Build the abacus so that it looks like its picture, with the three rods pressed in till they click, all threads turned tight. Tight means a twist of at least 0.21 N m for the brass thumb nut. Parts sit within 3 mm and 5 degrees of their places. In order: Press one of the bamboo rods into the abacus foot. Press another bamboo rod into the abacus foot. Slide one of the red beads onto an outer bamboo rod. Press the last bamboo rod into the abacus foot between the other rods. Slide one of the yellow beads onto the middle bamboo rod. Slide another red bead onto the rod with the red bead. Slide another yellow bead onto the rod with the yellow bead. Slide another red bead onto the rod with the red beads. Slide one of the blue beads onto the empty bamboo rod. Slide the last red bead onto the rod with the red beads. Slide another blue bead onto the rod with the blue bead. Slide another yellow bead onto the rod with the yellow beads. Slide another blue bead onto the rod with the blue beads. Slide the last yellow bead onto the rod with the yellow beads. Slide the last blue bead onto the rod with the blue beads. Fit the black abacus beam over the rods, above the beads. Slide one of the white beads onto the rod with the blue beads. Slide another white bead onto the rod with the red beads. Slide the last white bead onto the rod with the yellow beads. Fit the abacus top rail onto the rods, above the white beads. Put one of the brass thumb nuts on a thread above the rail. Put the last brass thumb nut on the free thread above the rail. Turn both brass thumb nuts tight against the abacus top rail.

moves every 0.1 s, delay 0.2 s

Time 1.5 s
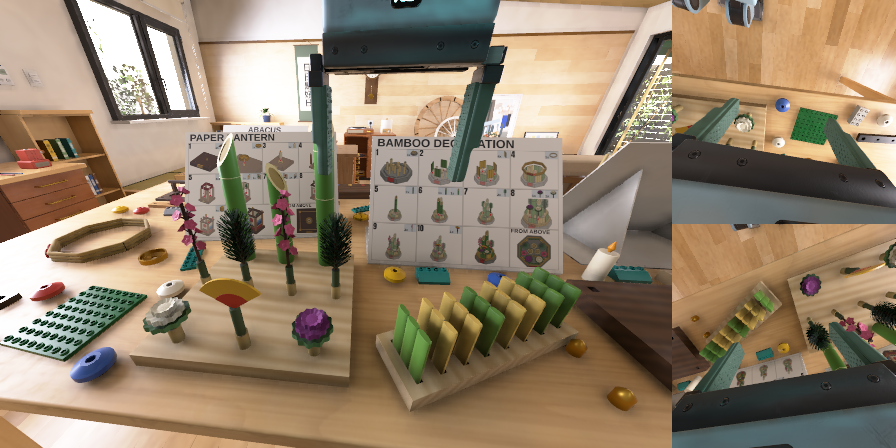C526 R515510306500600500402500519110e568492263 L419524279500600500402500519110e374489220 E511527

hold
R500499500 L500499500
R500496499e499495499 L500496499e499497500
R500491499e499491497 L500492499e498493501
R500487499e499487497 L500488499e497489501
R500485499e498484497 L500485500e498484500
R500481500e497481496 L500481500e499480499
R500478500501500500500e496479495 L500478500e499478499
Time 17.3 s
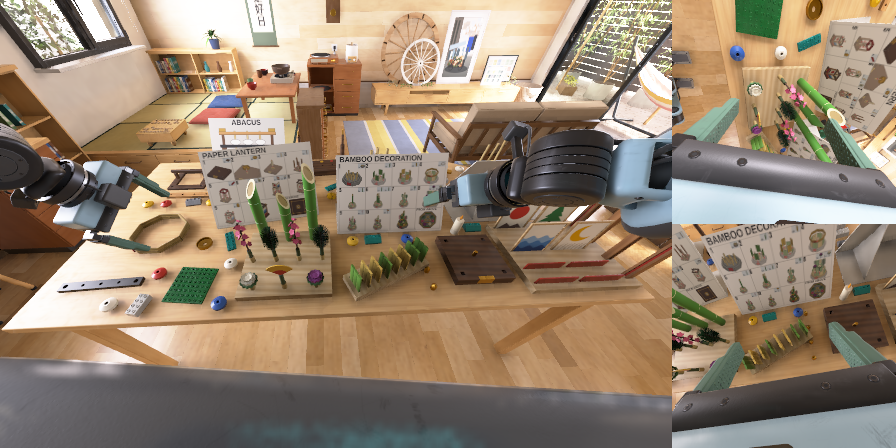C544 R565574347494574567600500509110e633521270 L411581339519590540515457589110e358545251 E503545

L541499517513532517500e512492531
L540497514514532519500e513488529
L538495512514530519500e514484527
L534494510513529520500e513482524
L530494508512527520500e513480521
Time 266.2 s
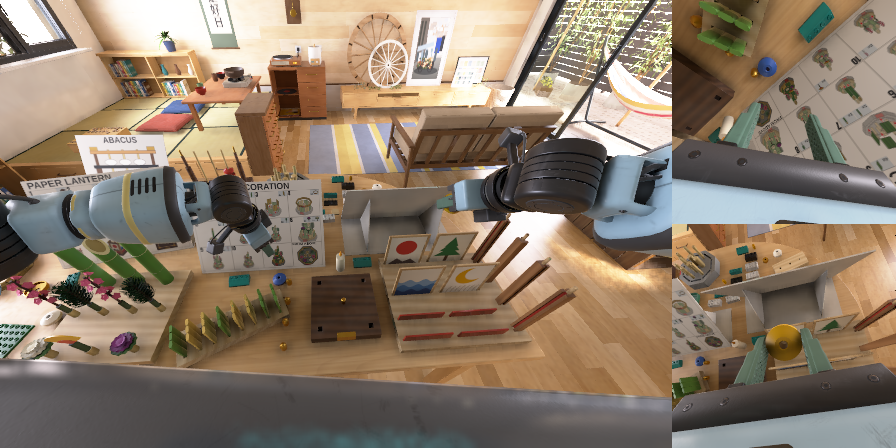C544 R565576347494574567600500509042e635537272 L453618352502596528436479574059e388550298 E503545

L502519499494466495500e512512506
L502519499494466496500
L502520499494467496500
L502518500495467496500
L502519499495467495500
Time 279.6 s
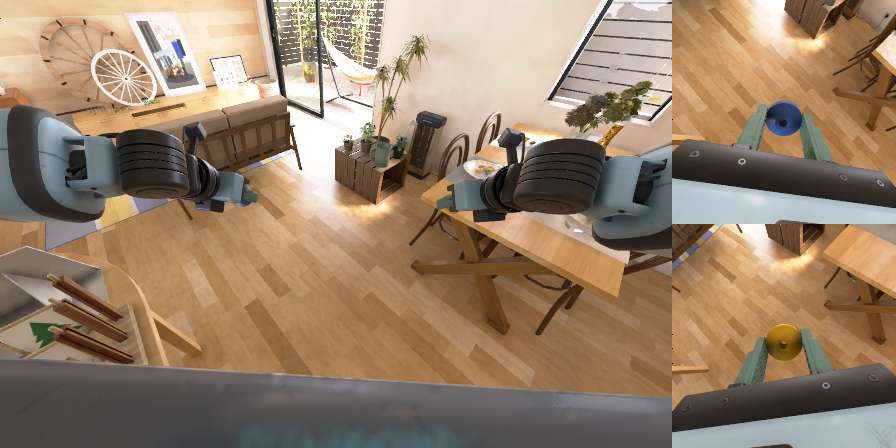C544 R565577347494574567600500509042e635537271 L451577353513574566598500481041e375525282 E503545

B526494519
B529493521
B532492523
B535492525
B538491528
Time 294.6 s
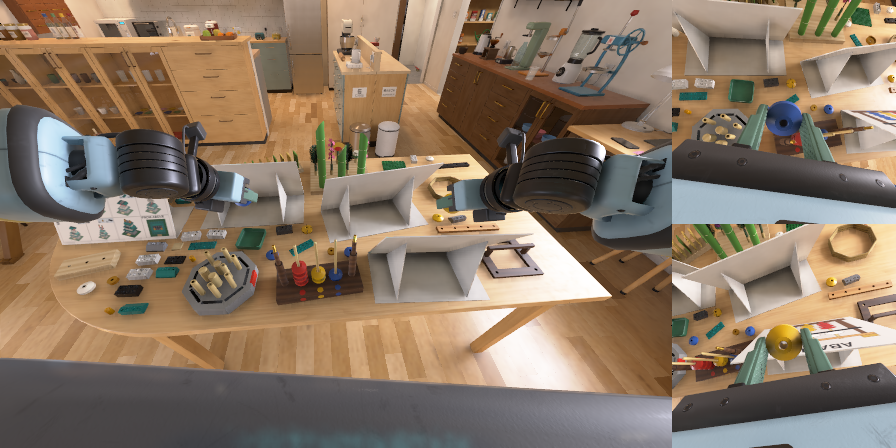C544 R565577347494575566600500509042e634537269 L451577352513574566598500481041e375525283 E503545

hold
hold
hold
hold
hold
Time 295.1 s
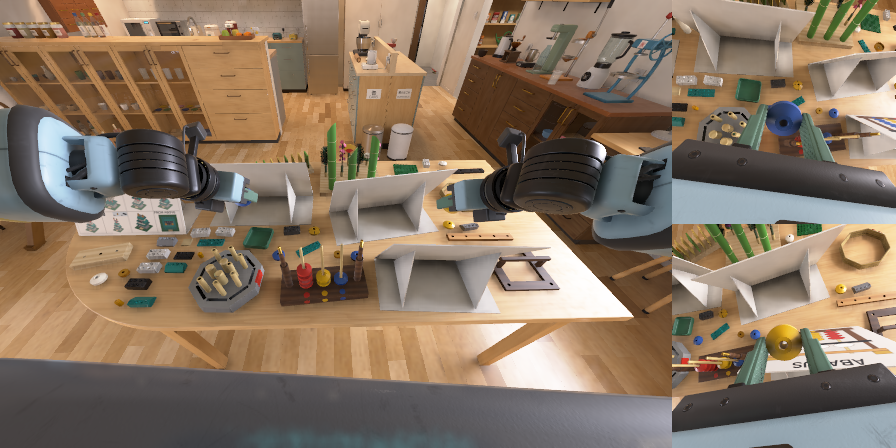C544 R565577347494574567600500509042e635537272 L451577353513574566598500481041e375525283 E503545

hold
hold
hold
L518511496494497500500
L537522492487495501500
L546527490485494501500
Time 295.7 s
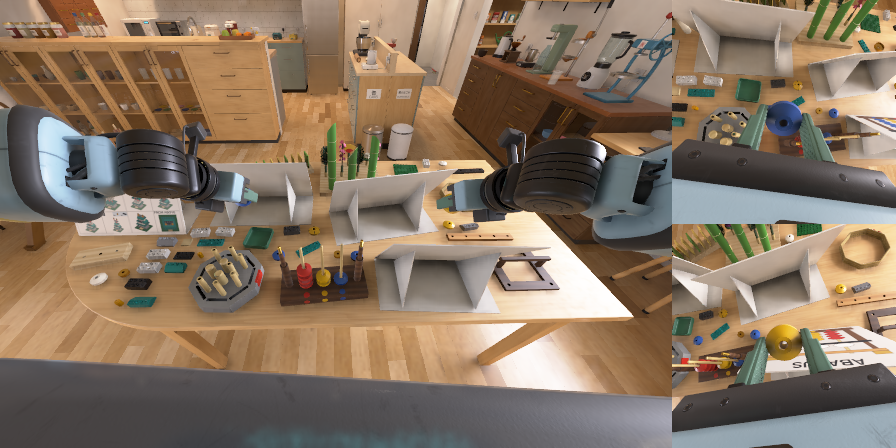C544 R565577347494574567600500509042e635537272 L452577352512575565598499482041e376525283 E503545

L545526489485494501500
L544525488485494501500e547499532
L543524489485494500500e548502528
L544525489485494500500e548507525
L544526489485494500500e546512522
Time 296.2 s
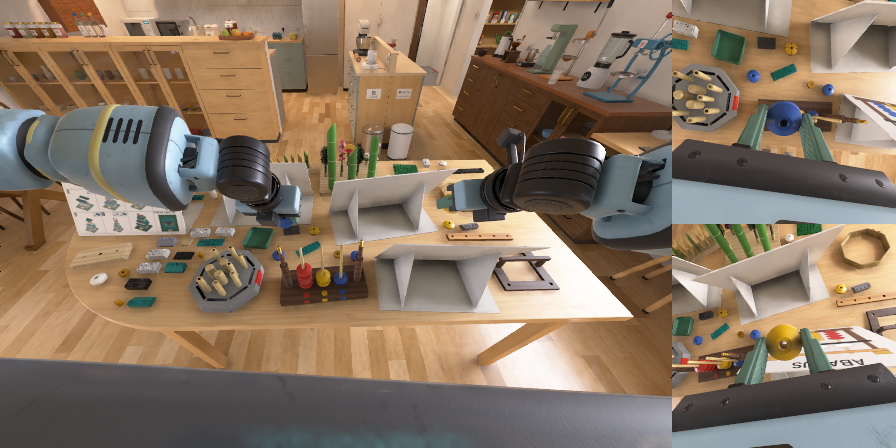C544 R565577347494574567600500509042e635537272 L476591347505590543600498494041e397524302 E503545

L544525489485494501500
L544524489485494501500
L544523489485494500500
L541522489486495500500
L525514493492497500500
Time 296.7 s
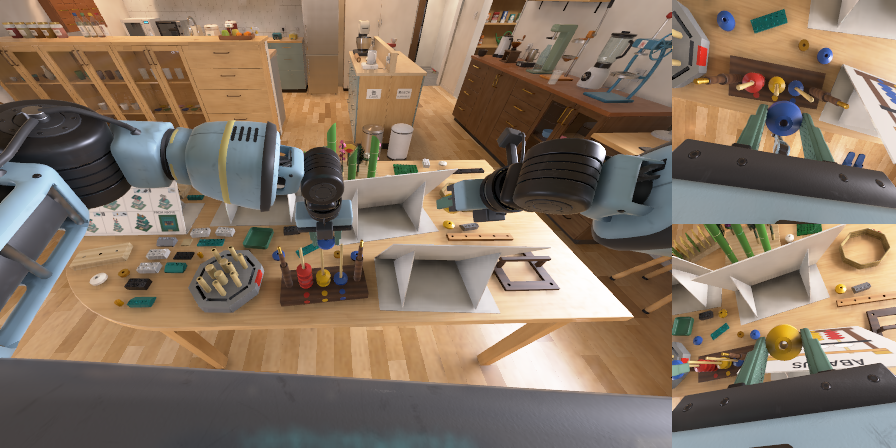C544 R565577347494574567600500509042e635537272 L499605341500599516600499506041e424531313 E503545

L509505497
hold
hold
hold
hold
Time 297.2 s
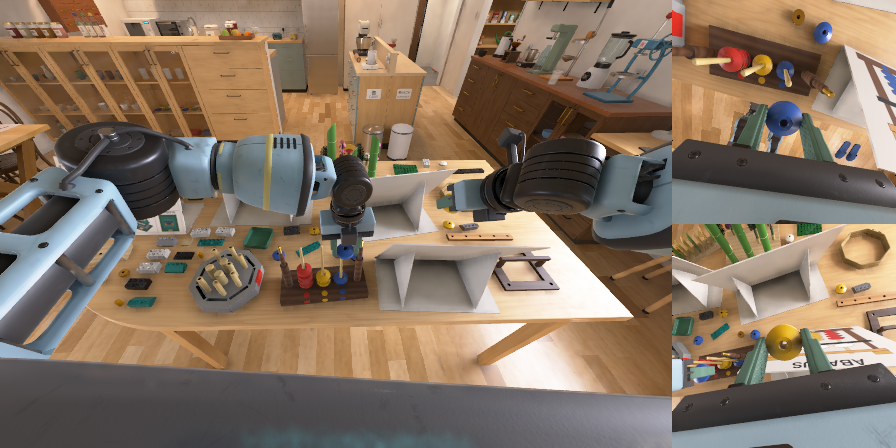C544 R565577347494574567600500509042e635537272 L508610338500600506599500510041e436537315 E503545

L500500501
hold
hold
hold
L498501517e504500500
L496504531e507504501
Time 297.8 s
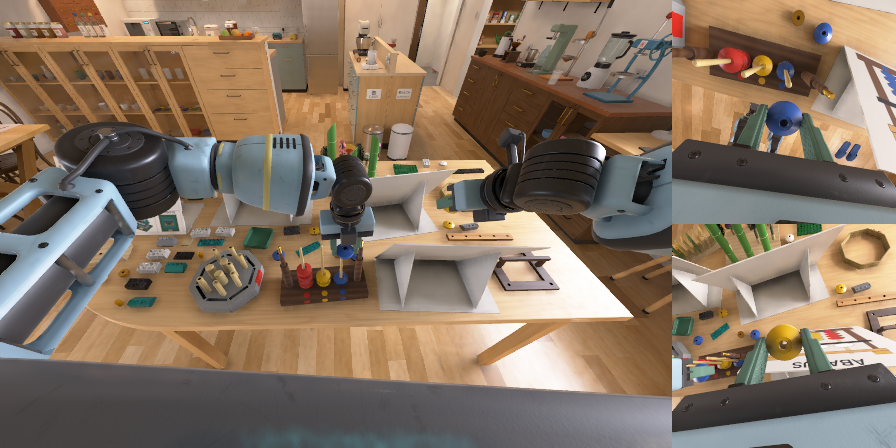C544 R565577347494574567600500509042e635537272 L508610338500600506600500510041e436537315 E503545

L496509525e506508501
L498516508e503510501
L500525501e503513500
L500537499e505520501
L500538499e506521500
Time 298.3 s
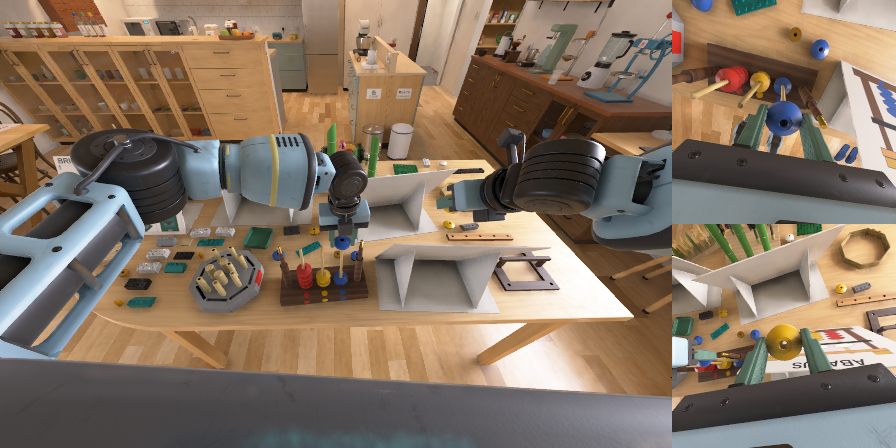C544 R565577347494574567600500509042e635537272 L507613347500600506600500510041e438540315 E503545

L500533499499500500510e505519500
L501519499
L500508499
hold
hold
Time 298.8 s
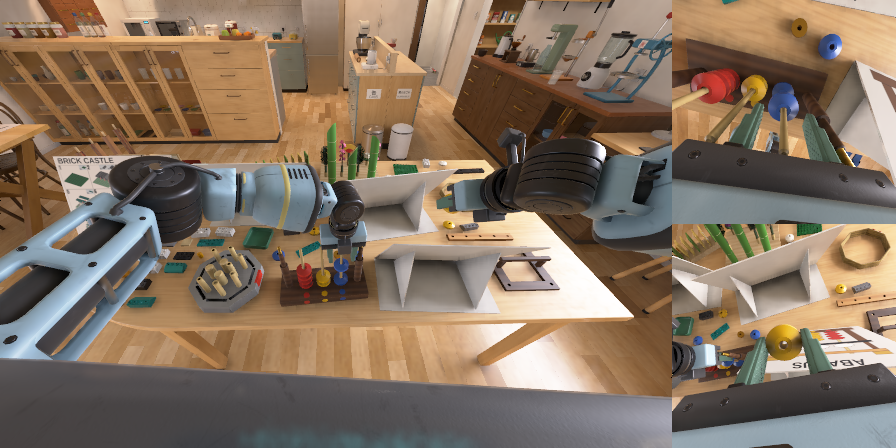C544 R565577347494575566600500509042e635537272 L507630347499600505600500510051e440549315 E503545

hold
hold
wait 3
L500500499
hold
hold
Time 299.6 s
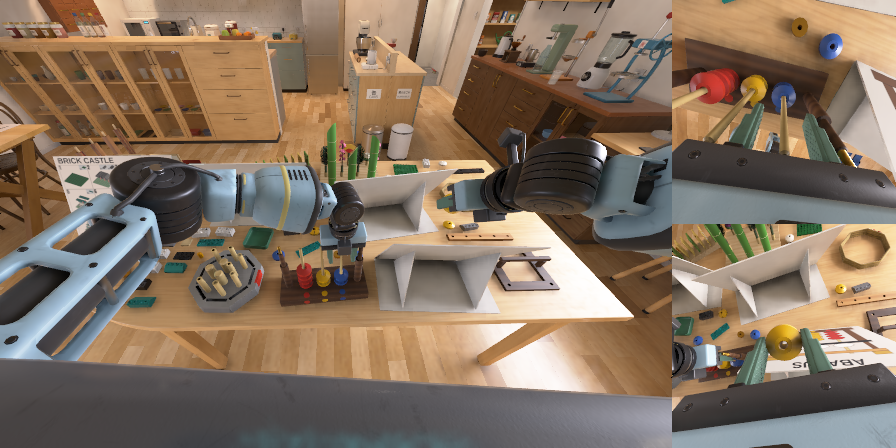C544 R565577347494574567600500509042e635537272 L507630347499600505600500510051e440549315 E503545

hold
L500476499
R497501500 L498454498501500500508
R479505497496500500500 L490448500504501500500
R459512495492500499500 L479458501507503500500e472468497
R448514495491500499500 L466465504511505499500e460469493
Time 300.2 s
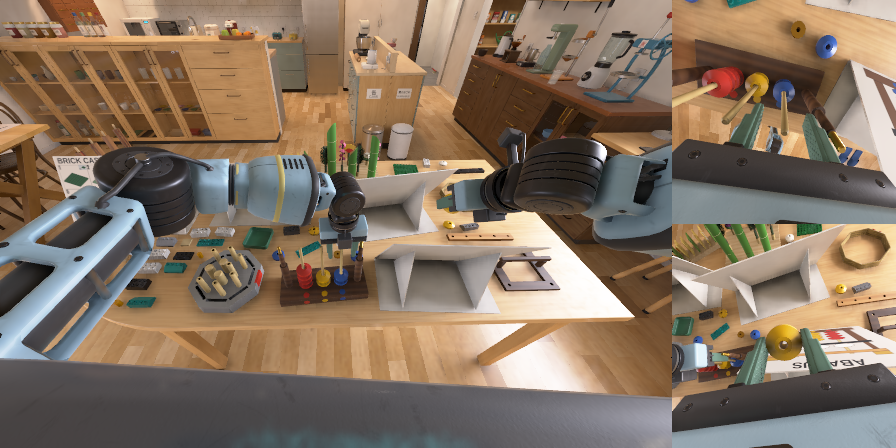C544 R564577347493574567600500509042e634537272 L507620346500600506600500510054e438543315 E503545

R446514495491500499500 L456468506515506499500
R448513494491499499500 L453470505516506499500
R449513493491499499500 L454471504516506500500
R449513494491500499500 L454470505516506500500
R450514495492500499500 L454470506516507500500e450486472
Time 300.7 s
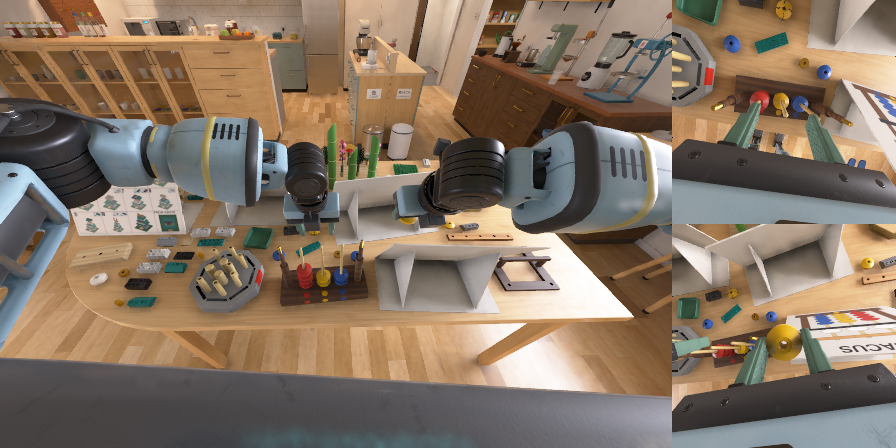C544 R539584344495584554600500510042e616536292 L488601348502596528600497501059e415529311 E503545

R451518495491500499500 L453471506516507500500e449490467
R454522494491499500500 L454471505516506499500e449496463
R457527494491499500500 L454470505516506499500
R461533495492500499500 L458473504515506500500
R462535495492500499500e459517508 L473481503510504500500
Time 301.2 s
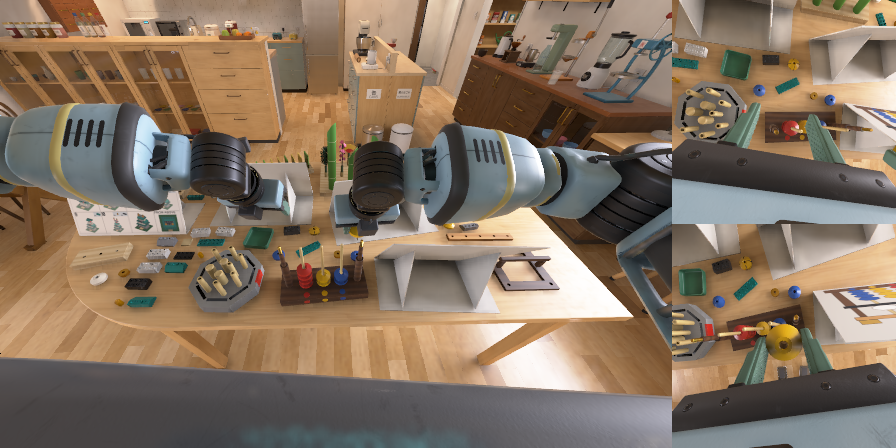C544 R513593342496592539599500510042e590539306 L463585351508583555599498488059e388523294 E503545

R466535495492500500500e464517505
R480523498495500500500
R494508500
hold
hold
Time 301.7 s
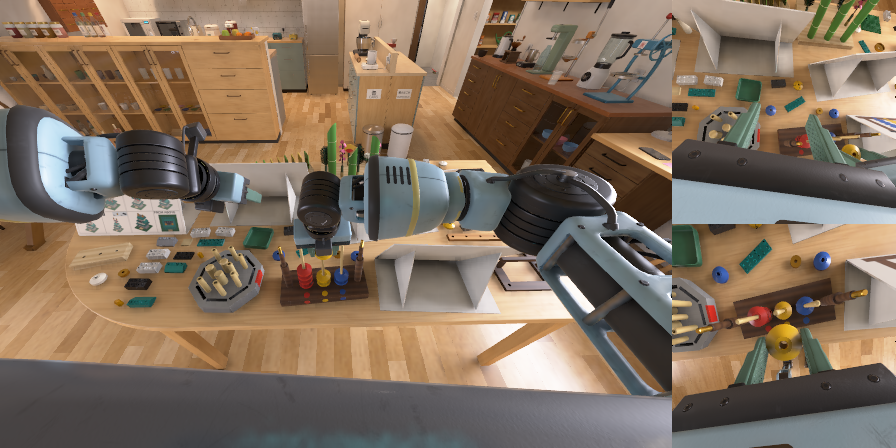C544 R495609339498597526599500510042e571548309 L452577352512574566598500482059e376525283 E503545

hold
hold
hold
L500500501
hold
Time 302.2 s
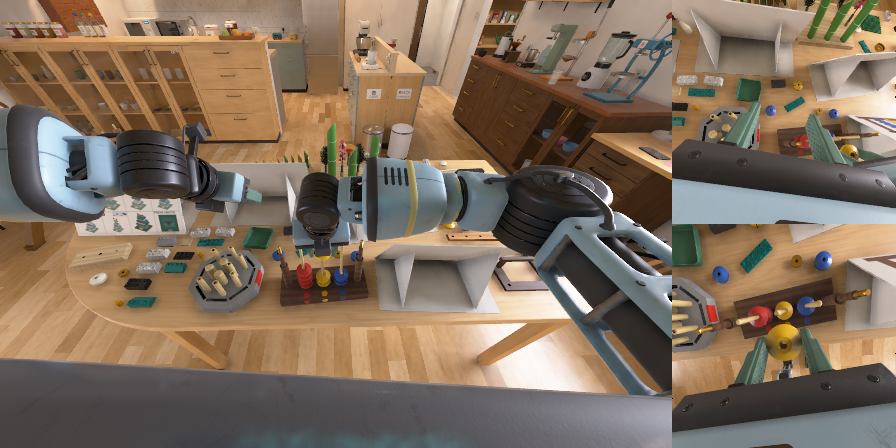C544 R495609339497597526599500510042e571548309 L452577352512574566598500482059e376525283 E503545

hold
hold
R497501517
R494503531500499500500
R495509523
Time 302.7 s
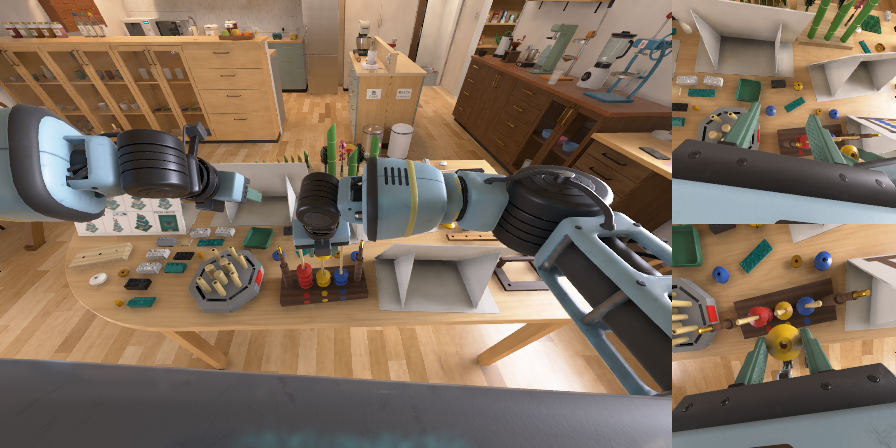C544 R495609340497597526599500510042e571548309 L452577353512574566598500482059e376525283 E503545

R497516508
R499528501 L500500499
R500537499
R500539500
R500534500500500500510
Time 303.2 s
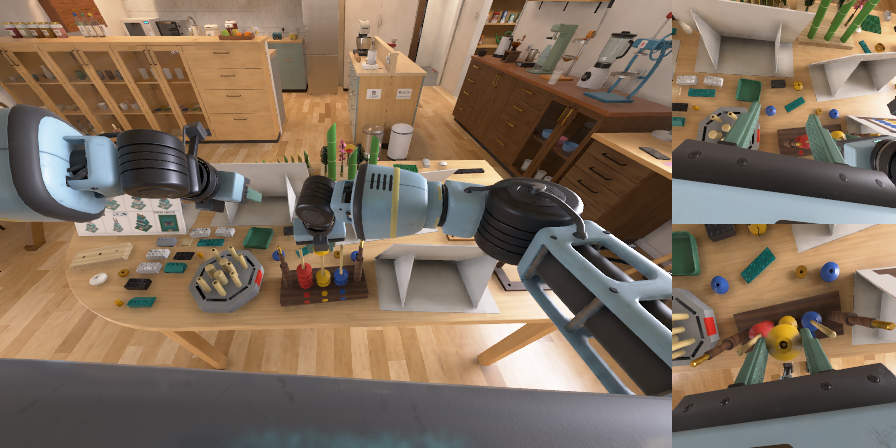C544 R493619348497597526599500511042e566552309 L451577352512574566598500482059e376525283 E503545

R500521500
R500507500
hold
hold
hold
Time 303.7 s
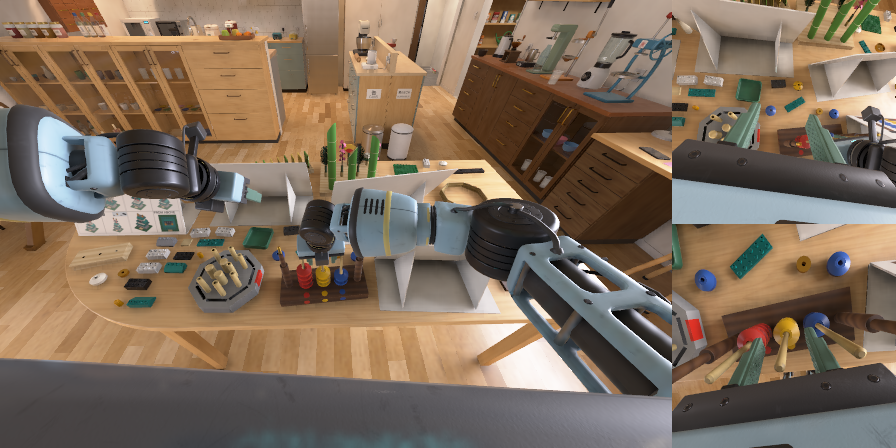C544 R493630348497597526599500511052e565560308 L451577352512574566598500482059e376525283 E503545

R501479494
R503458489e511474504
R508449490502500500500
R514453493503500501508
R523456498505501501500
R531458502507501501500
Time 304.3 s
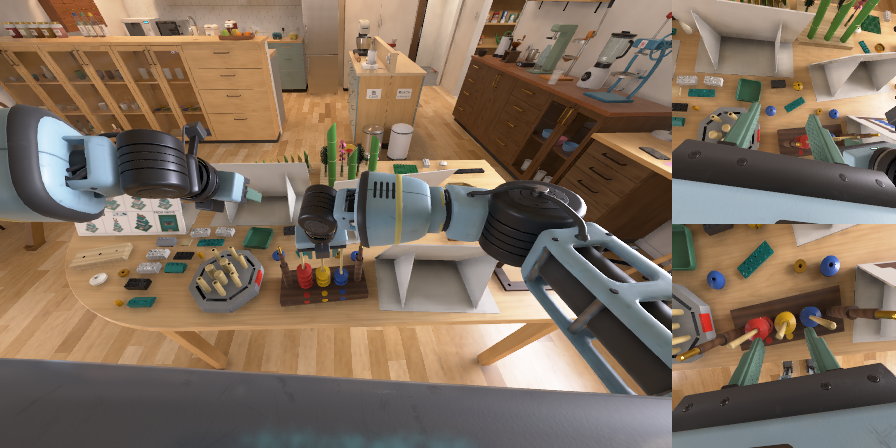C544 R494616344497596527599500511052e569552309 L451577353512574566598500482059e376525283 E503545

R535462503508500500500
R537465503508500500500
R540470503508500501500
R544475503508501501500e544485483
R548481503508501501500e545488479
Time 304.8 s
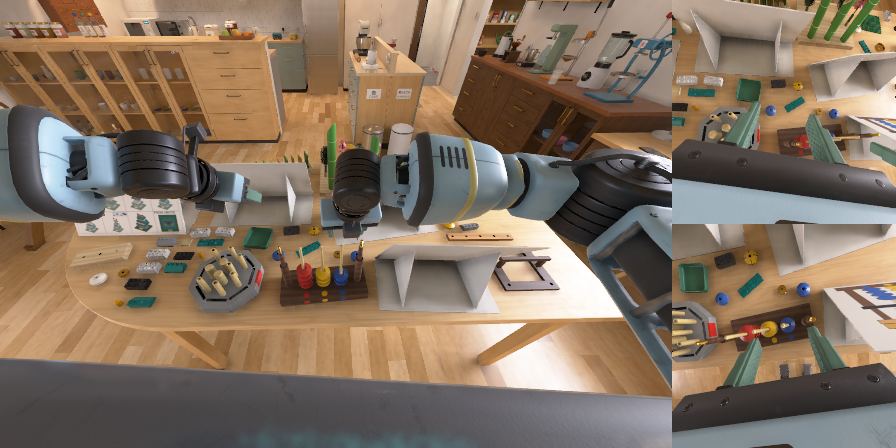C544 R510595344496592539599500511060e587540307 L451577352512574566598500482059e376525283 E503545

R549485504508500500500
R550488503508500500500
R551487503508501501500
R551487503508501501500
R551487503509500501500
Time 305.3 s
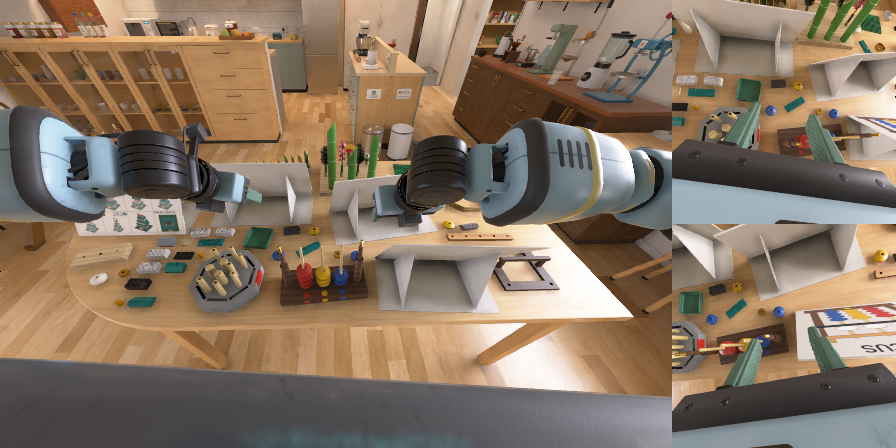C544 R536585346495585553599500510060e612536295 L451577353512574566598500482059e376525283 E503545

R551487503509500501500
R548488503508501500500
R530493502
R510498500501500500500
hold
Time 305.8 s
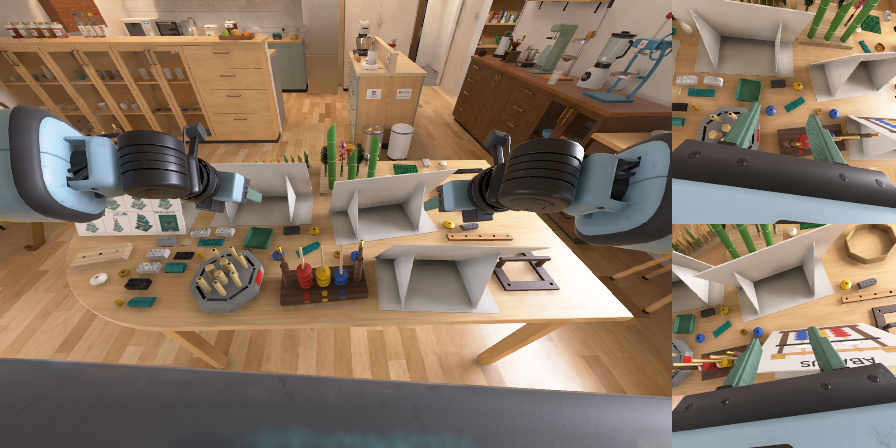C544 R563578348494575566600500509060e633538274 L451577353512574566598500482059e375525283 E503545

hold
hold
R500500500
B500501497
B501503490
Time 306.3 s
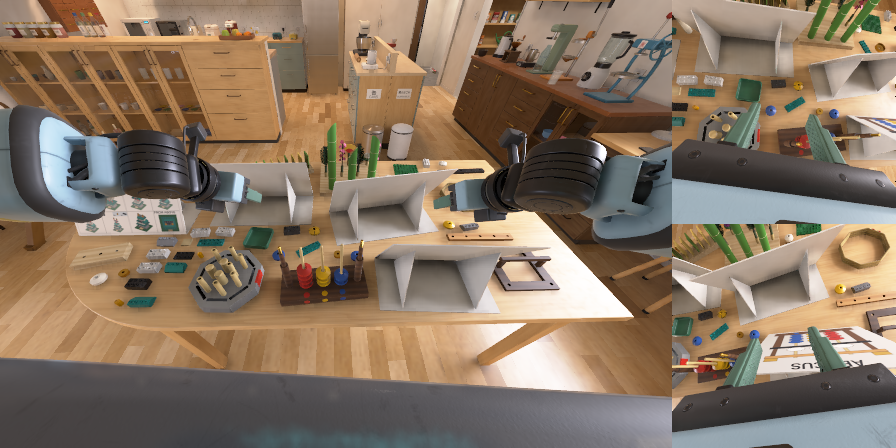C544 R566577348494574566600500509060e635538272 L451577353512574566598500482059e376525283 E503545

B502507479
B504511467
B505514456
B507517447
B508520439
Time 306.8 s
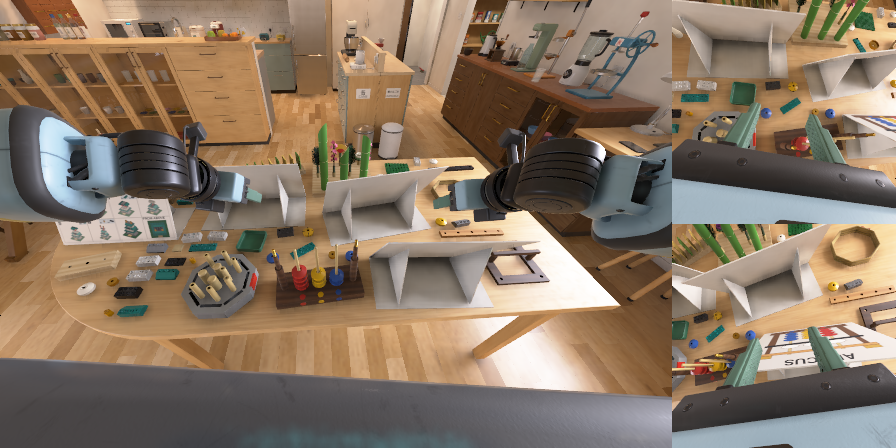C544 R565577348494574566600500509060e634538272 L451577353512574566598500482059e375525283 E503545

B508522432
B509523427
B510524423
B510525421
B510525421
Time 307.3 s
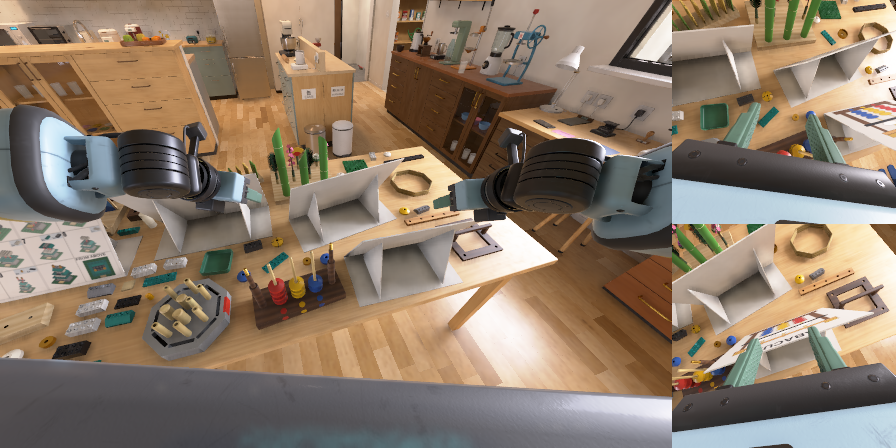C544 R565577348494574566600500509060e635538272 L451577353512574566598500482059e376525283 E503545

B510525422
B509524426
B509523430
B508520436
B507518444
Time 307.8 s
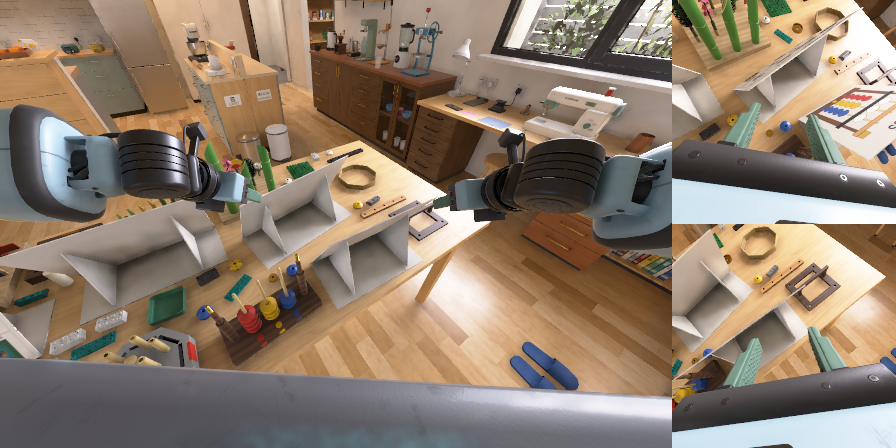C544 R566577348494574566600500509060e635538272 L451577353512574566598500482059e376525283 E503545

B506515452
B504512462
B503508473
B502505485
hold
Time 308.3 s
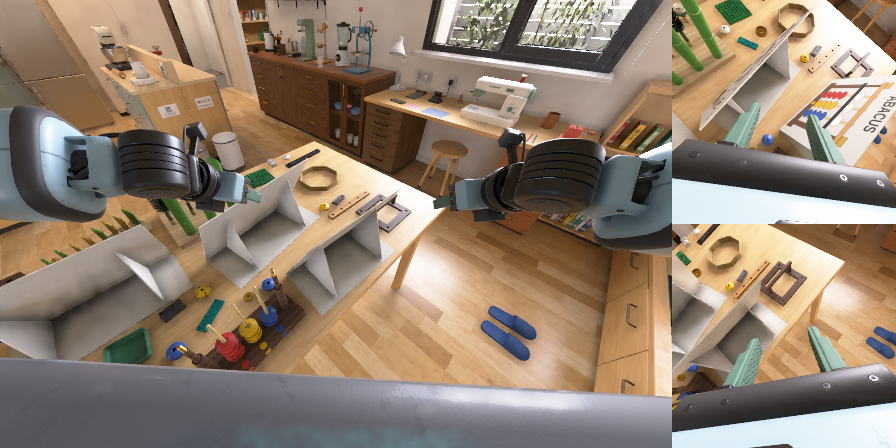C544 R566577348494574566600500509060e635538272 L451577353512574566598500482059e376525283 E503545

hold
hold
hold
hold
L498517499496490497500
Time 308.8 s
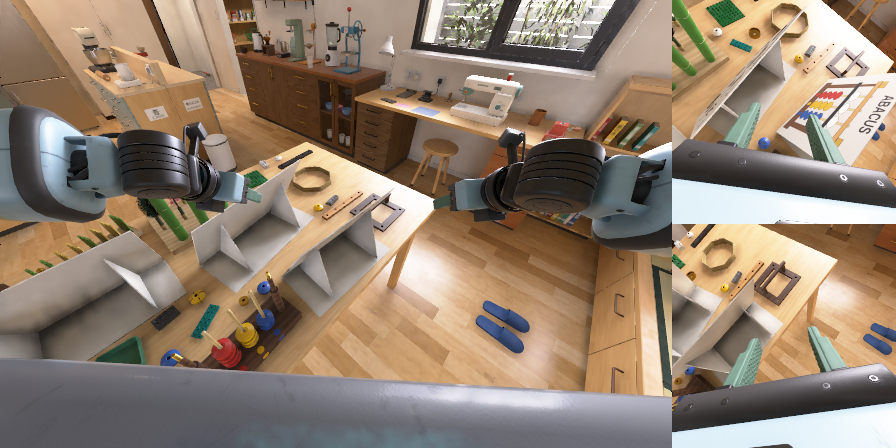C544 R565577348494574566600500509060e635538272 L451577353512574566598500482059e376525283 E503545

L496534497491481495500
L495542496489477494500
L495540496489477494500
L495539495490477494500
L495539495490477494500e513512515
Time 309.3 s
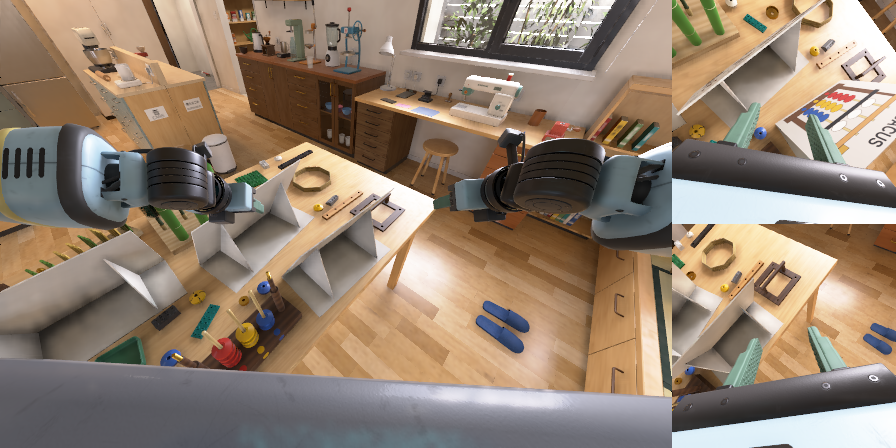C544 R565577348494575566600500509060e635538272 L450588352503580559600493505059e379529288 E503545

L496540495489477494500
L497540495489477494500
L496540494490477494500
L496540494490477494500
L497539494489477493500
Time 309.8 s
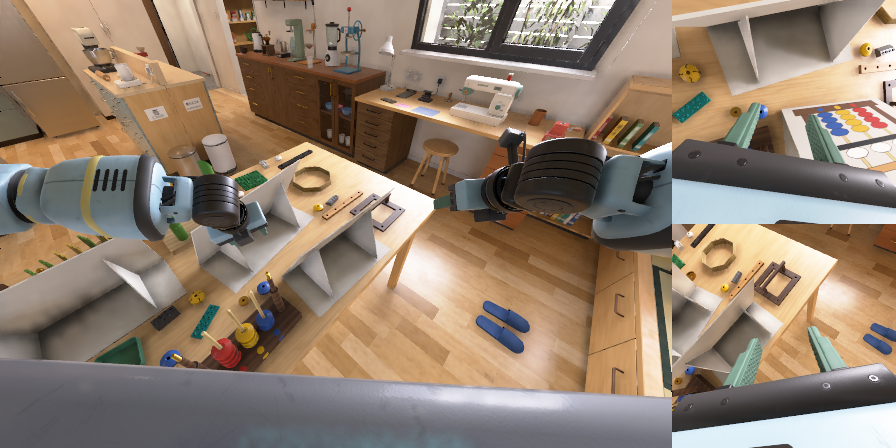C544 R565577347494574566600500509060e635538272 L448610349491591541587487548059e386536295 E503545

L497539495489477493500e509518507
L498539495490477494500
L498538494490477494500
L498539494490478494500
L498536495491479494500
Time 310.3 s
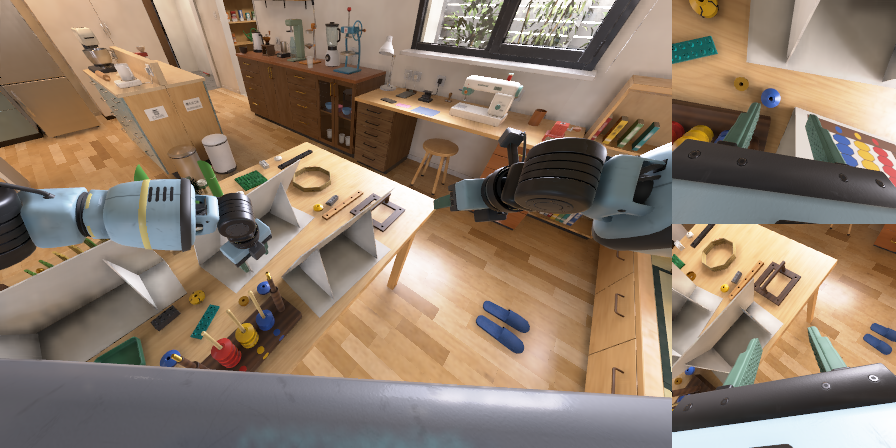C544 R565577347494575566600500509060e635538272 L446631346490598517556492582059e391547300 E503545

L499522497494487496500
L500507499498495498500
hold
hold
hold
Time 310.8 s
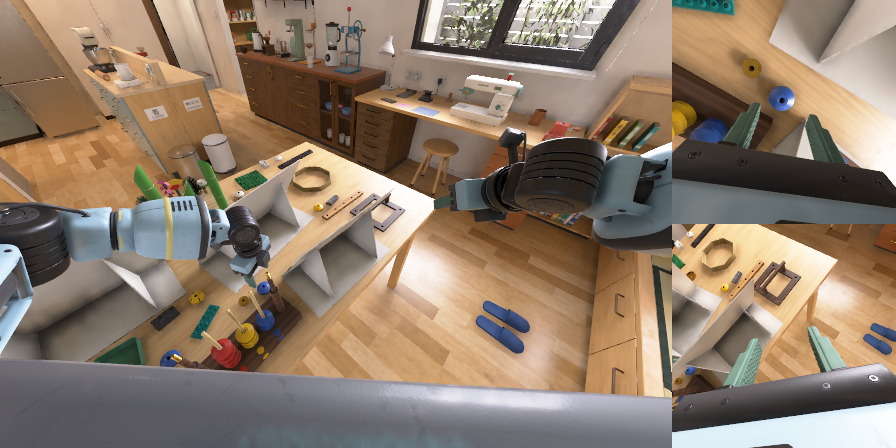C544 R565577347494574566600500509060e635538272 L446645344495600502530500595059e393556300 E503545

hold
L500522499500500501493
L501542498e513520503
L499546497e514522502
L497536501500501500500e510518500
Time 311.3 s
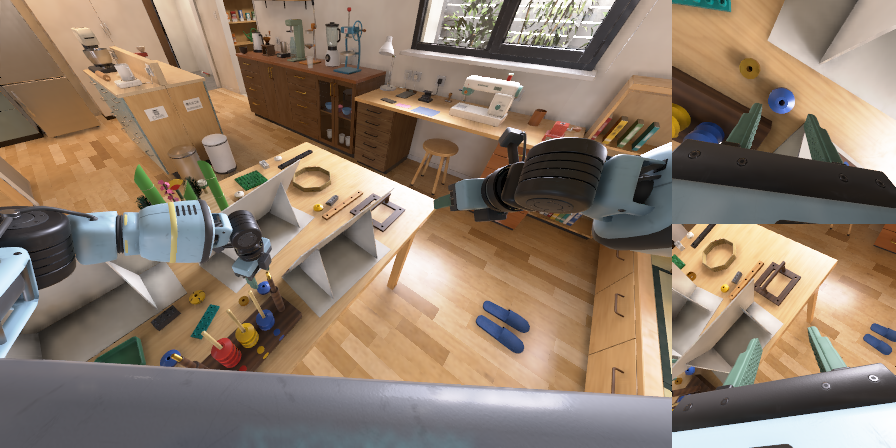C544 R565577347494574566600500509060e635538272 L446652344494600501530500595052e394558301 E503545

L498522500
L499508499
hold
L500499500500500500460
L500500500500500500460
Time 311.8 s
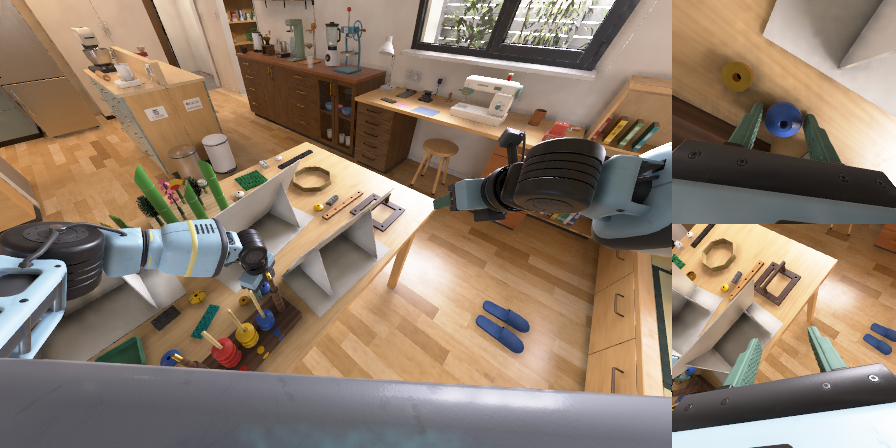C544 R565577348494574566600500509060e635538272 L445664344495600501531501595052e399566301 E503545

L500500500500500500460
L500500500500500500490
L500500500500500500490
L500500500500500500490
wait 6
L501500499
hold
hold
hold
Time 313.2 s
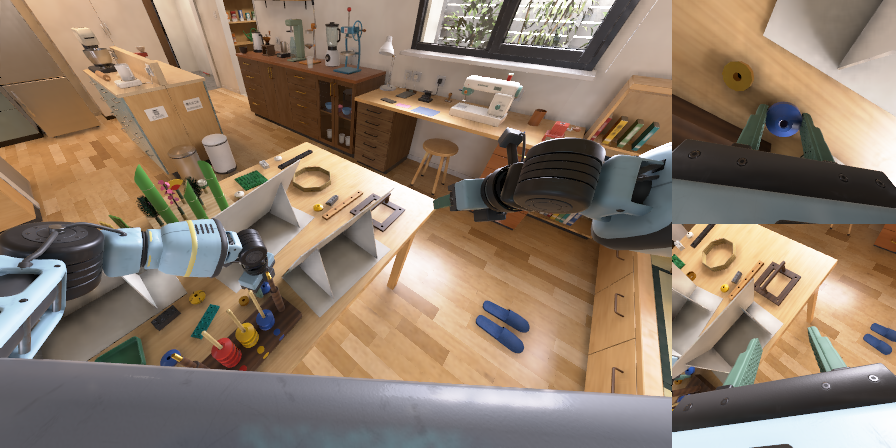C544 R565577348494574566600500509060e635538272 L445664343495600501531501595041e399566301 E503545

L500477500
L500453500
L500442501e483467497
L500445500500500500500e486469497
L500447501501503500500e488472496
L500450502502507502500e490474496
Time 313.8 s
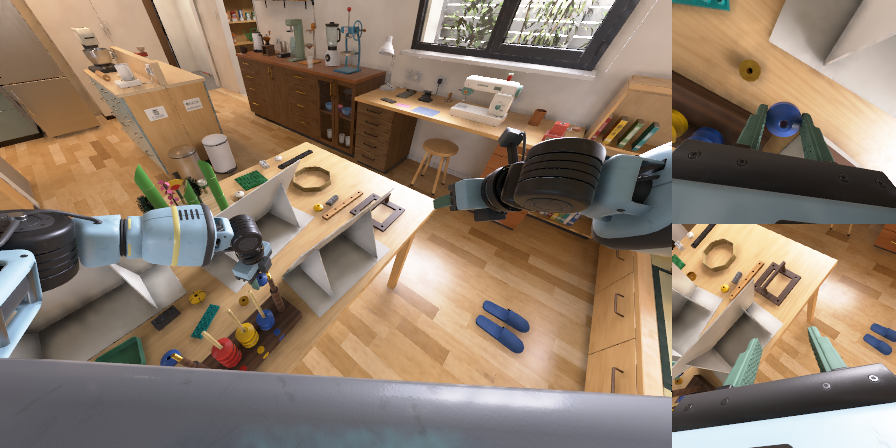C544 R565577348494574566600500509060e635538272 L445648343495600502531500595041e394558301 E503545

L501457503506514504500e493477497
L502463505510521506500e495479497
L502465506511525507500
L502465507511525507500
L503467506512525507500
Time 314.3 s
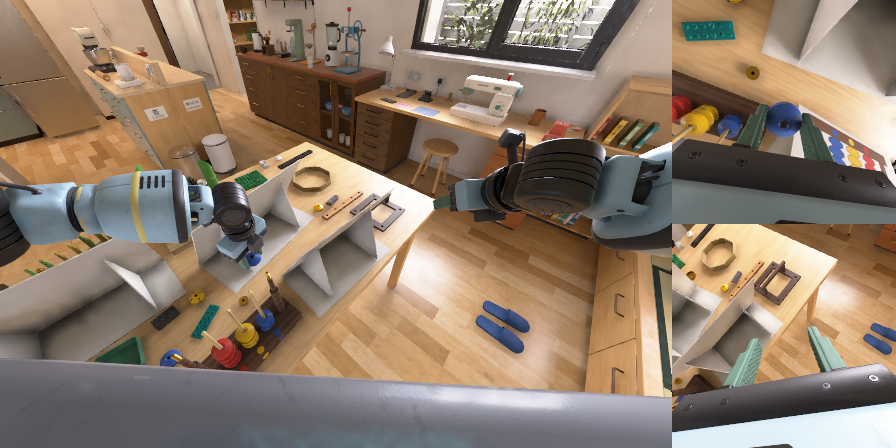C544 R565577347494575566600500509060e635538272 L446625344492599510545495589041e389544298 E503545

L503466506512525507500
L503465506512526507500
L504465506511525507500
L504465506511525507500e490484488
L505465506512525507500e488483486
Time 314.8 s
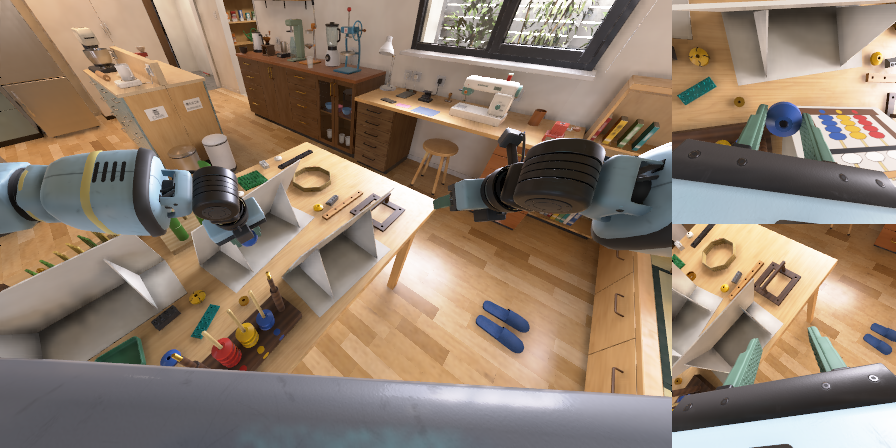C544 R565577348494574566600500509060e635538272 L447605348490592539585487552041e384535294 E503545

L505465506512525506500
L505465505511525507500
L505464505512525507500
L505468504511524506500
L503480502507515504500
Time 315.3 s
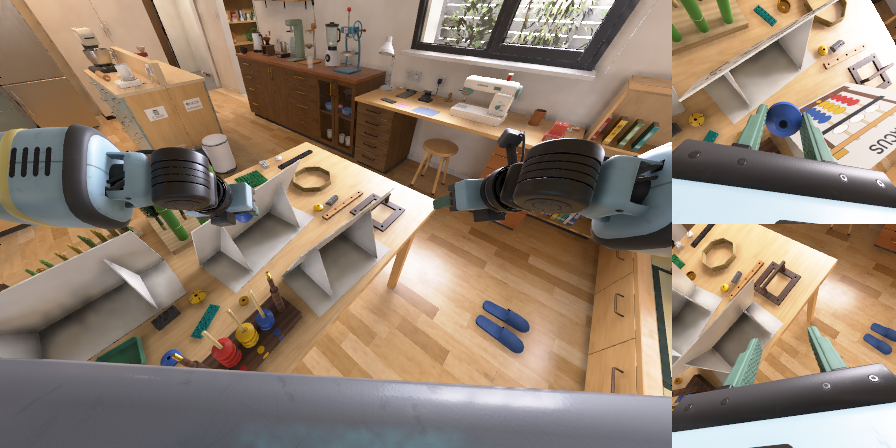C544 R565577348494575566600500509060e635538272 L450586351503580560600493505041e378528287 E503545

L501492501
hold
hold
hold
B501498504
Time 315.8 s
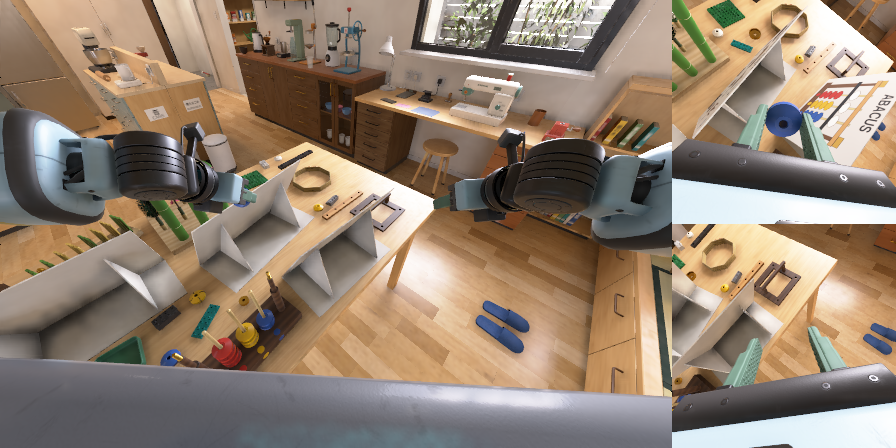C544 R565577348494575566600500509060e635538272 L451577352512574566598500482041e375527282 E503545

B502494510
B504489518
B507485525
B509481532
B510478538
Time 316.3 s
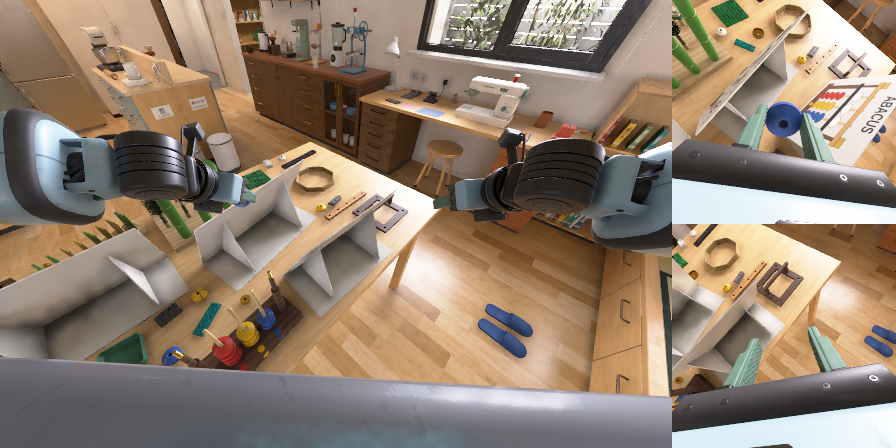C544 R566577348494574566600500509060e635538272 L451577352512574566598500482041e375527283 E503545

B511475544
B513472549
B515469554
B516467558
B517465562
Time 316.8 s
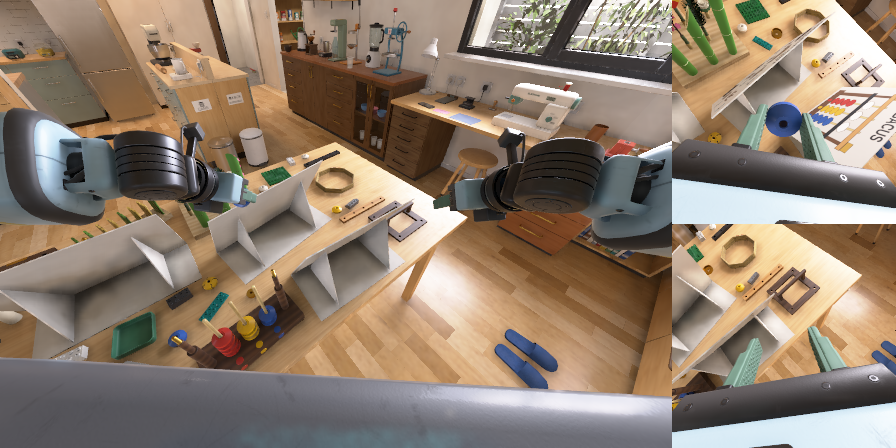C544 R566577348494574566600500509060e635538272 L451577352512574566598500482041e375527283 E503545

B518464564
B518463565
B518463565
B518463565
B518463565
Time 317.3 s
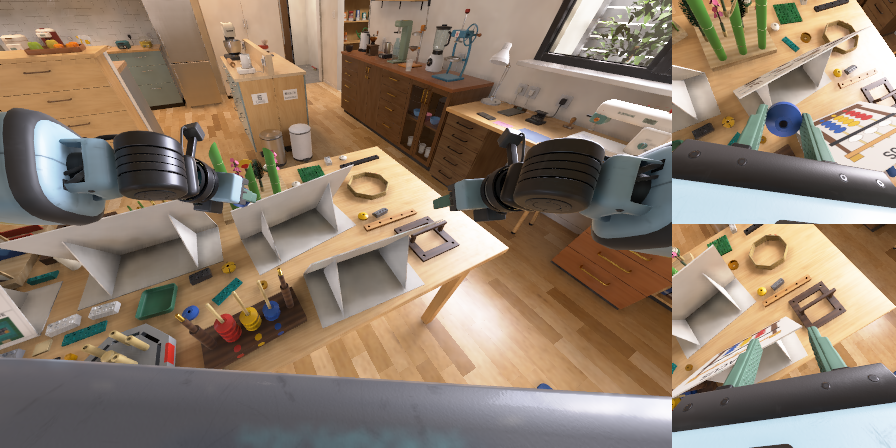C544 R565577348494575566600500509060e635538272 L451577352512574566598500482041e375527282 E503545

B518464563
B517466560
B515468556
B514470553
B513473547
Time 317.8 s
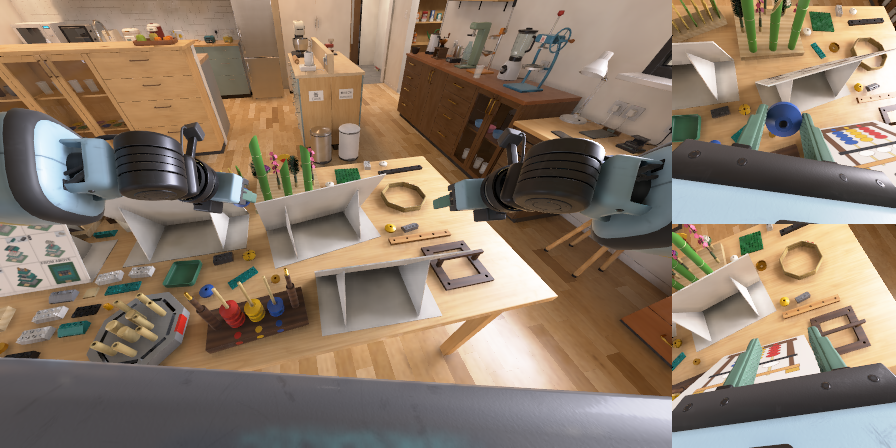C544 R565577348494575566600500509060e634538272 L451577352512574566598500482041e374527282 E503545

B511476542
B509480535
B507483529
B506487523
B504491515
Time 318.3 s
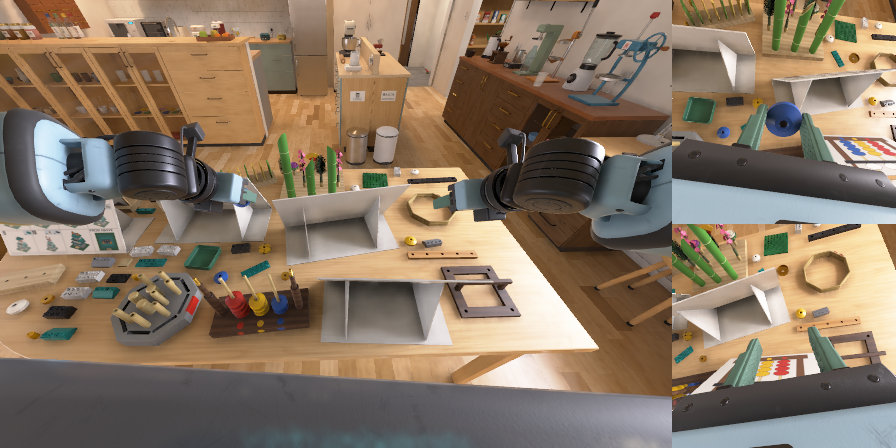C544 R565577348494575566600500509060e634538272 L451577352512574566598500482041e374527282 E503545

B502495508
B500497504
B498496508
B496491516
B494485524
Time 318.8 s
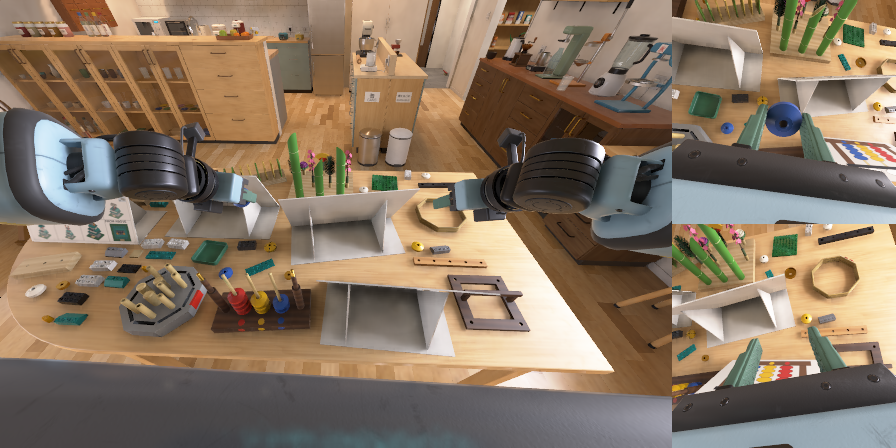C544 R565577348494575566600500509060e635538272 L451577352512574566598500482041e375527282 E503545

B492480532
B490475539
B489471545
B489469550
B488466554
